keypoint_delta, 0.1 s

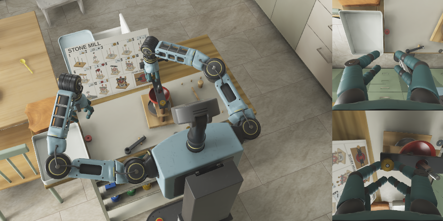R -63 1461 1154, 0 100 0, 32 0 -95, 21, tips 19 -18 131, 19 19 130, -19 8 127, -19 -8 127. L -347 1349 868, 1 100 0, 93 -1 37, 31, tips 19 23 131, 19 -24 131, -19 -24 131, -19 24 131. Base. Camera 1649, 0 83 55, 100 -1 0

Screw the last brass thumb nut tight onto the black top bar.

R500500511521499487480499514t500513495i500484494m500495498r500505498 L500500500505500502497500498t500500500i500500500m500500500r500500500 B500500500
